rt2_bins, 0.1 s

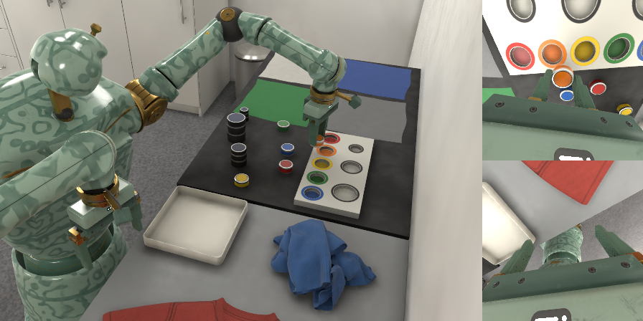R 451 -112 913, 0 0 -100, 0 -100 0, 110. L 547 513 850, -2 -1 -100, 0 -100 1, 37. Base. Camera 994 -426 1553, -48 63 -61, 80 60 0

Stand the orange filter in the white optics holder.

0 128 128 128 128 128 128 0 132 132 123 128 128 128 176 128 128 128
